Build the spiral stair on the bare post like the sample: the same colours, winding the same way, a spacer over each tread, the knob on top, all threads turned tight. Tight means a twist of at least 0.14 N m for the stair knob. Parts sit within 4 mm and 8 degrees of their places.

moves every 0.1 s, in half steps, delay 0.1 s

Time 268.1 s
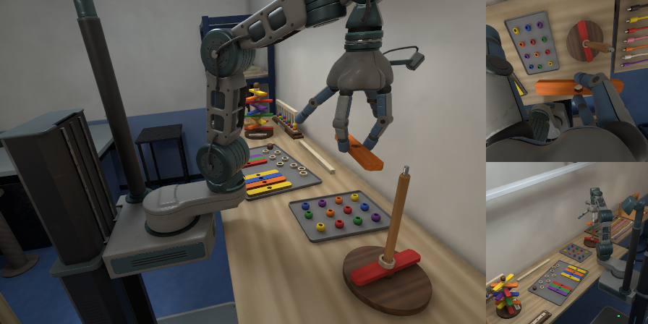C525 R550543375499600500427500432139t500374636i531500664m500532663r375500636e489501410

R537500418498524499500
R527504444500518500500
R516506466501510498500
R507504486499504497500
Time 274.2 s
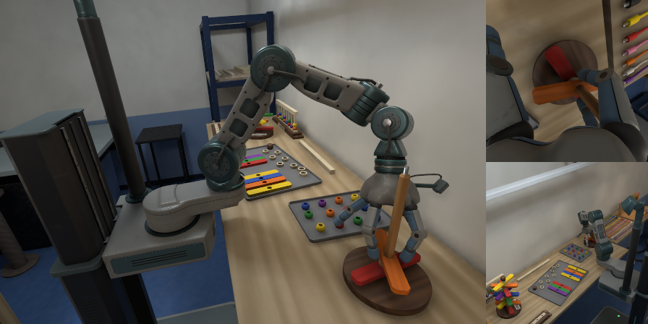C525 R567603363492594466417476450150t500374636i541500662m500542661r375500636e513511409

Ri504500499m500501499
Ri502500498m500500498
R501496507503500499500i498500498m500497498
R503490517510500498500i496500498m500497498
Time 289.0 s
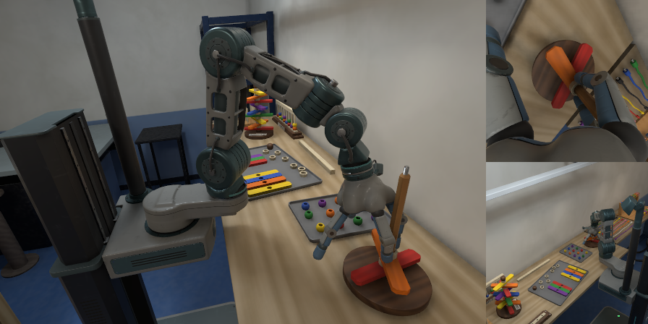C525 R561600361525594477502476403140t500374636i532500662m500532662r375500636e489501403

Ri503500499m500503499
Ri503500499m500503499
Ri503500499m500503499
Ri503500499m500503499
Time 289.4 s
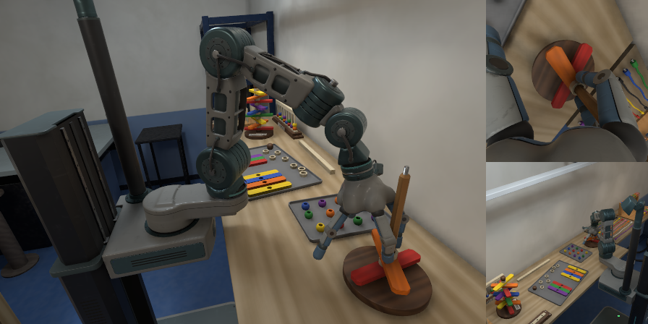C525 R561600361525594477502476403144t500374636i536500661m500536661r375500636e489501403

Ri503500499m500503499
Ri503500499m500503499
Ri503500499m500503499
Ri503500499m500503499
Ri503500499m500503499
Rm500503499
Ri501500499m500501499
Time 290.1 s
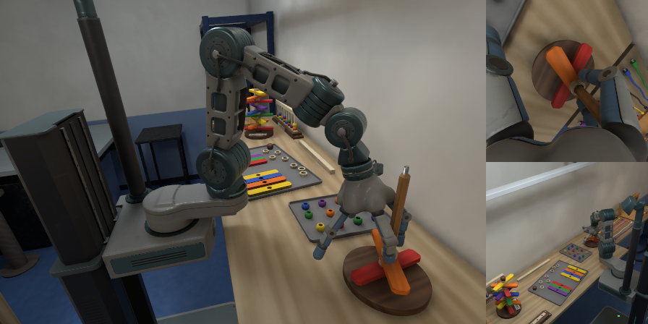C525 R561600361525594477502476403150t500374636i542500659m500542659r375500636e489501403

R494496504502500501500i499500498m500499498
R485488513506500507500
R470478526513500515500i499500499
R456468541520500523500
R444462553523498526500
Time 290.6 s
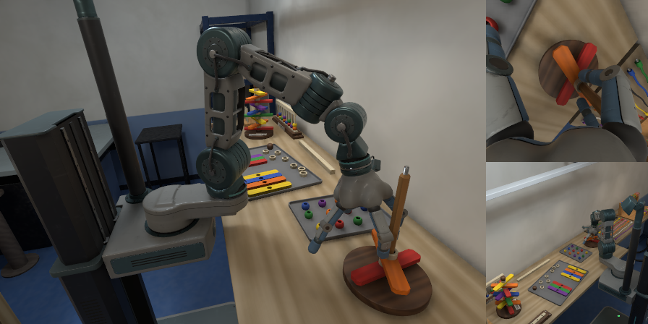C525 R557597364520596481503480402149t500374636i541500657m500541657r375500636e487501404

R438464566522494528500
R436474578518486526500
R439488586510476520500
R441500592505468513500
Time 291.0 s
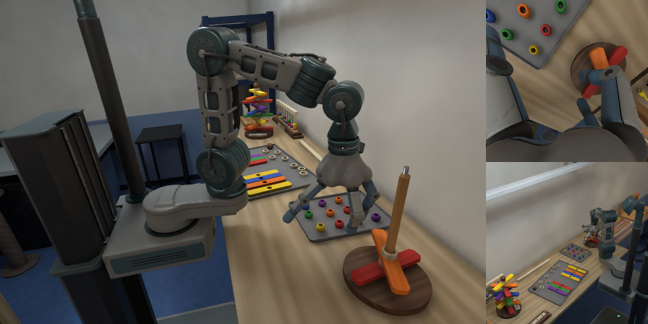C525 R545591377503600496510495401149t500374636i541500657m500541657r375500636e481500407

R445508598500464509500
R447512599497462507500
R447512597495460506500
R448512595495460506500
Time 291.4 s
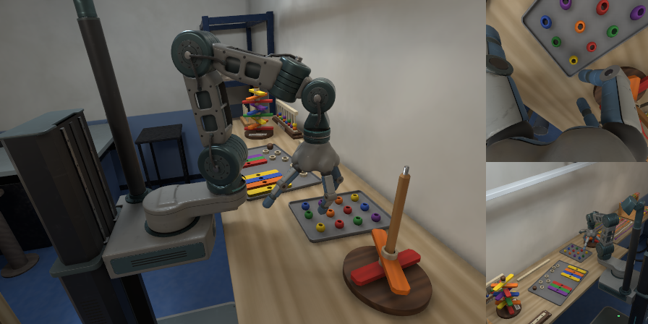C525 R533592397497600496534497406149t500374636i541500657m500541657r375500636e469501416

R450512596495460506500
R450512596494462504500
R450512596494462504500
R450512596494462504500
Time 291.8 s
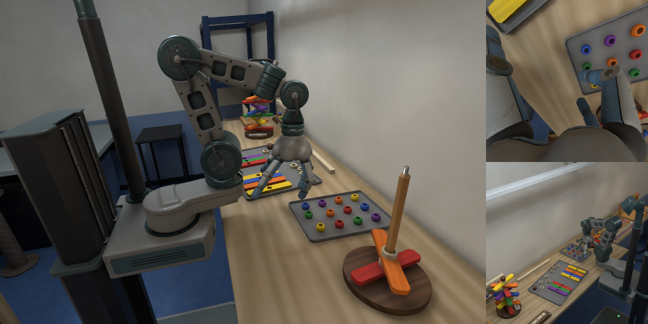C525 R522594417496599490560494420149t500374636i541500657m500541657r375500636e458503420

R453514595495460502500
R454514593495462502500
R453512590495464502500e487496527
R462520575496470503500e484492557
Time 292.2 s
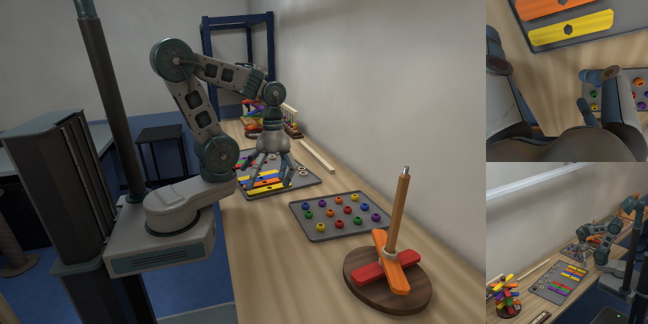C525 R512597437499599484580491440149t500374636i541500657m500541657r375500636e453503422

R474534550499480502500e486488577
R484544528500488500500e494488573
R494540513500494500500e503492555
R498528504e508496535
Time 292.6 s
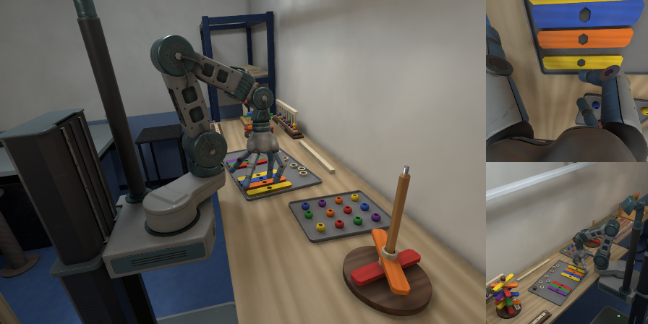C525 R506603448500598482588491454149t500374636i541500657m500541657r375500636e451501435

R500514500e504498515
R501504498
hold
hold
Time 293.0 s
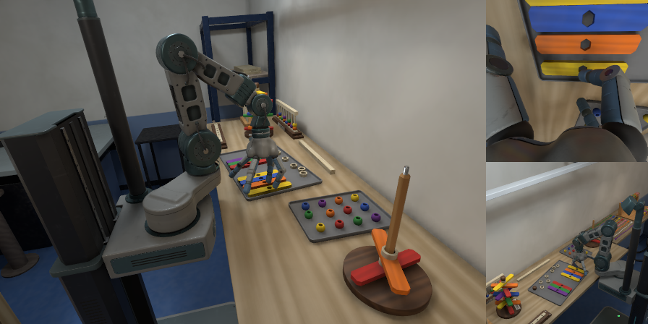C525 R506607449500598482589491455149t500374636i541500657m500541657r375500636e452501440

hold
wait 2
R503512499
R503522499e516498518
R502528501e518498524
